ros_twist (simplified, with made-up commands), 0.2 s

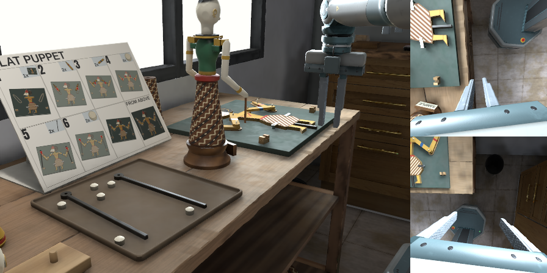R 416 -113 286, 0 0 -100, 0 -100 0, 128. L 363 482 97, 0 0 -100, -97 -23 0, 24. Base. Camera -20 1400 365, 61 -73 -31, -76 -65 0

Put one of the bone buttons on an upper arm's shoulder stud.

right_twist: {linear: {x: 0.001, y: -0.009, z: -0.001}, angular: {x: 0.00, y: 0.00, z: 0.00}}
right_gripper: {position: 0.128}
left_twist: {linear: {x: 0.001, y: -0.008, z: 0.003}, angular: {x: 0.00, y: 0.00, z: 0.00}}
left_gripper: {position: 0.024}
cmd_vel: {linear: {x: -0.001, y: 0.073}, angular: {z: 0.00}}
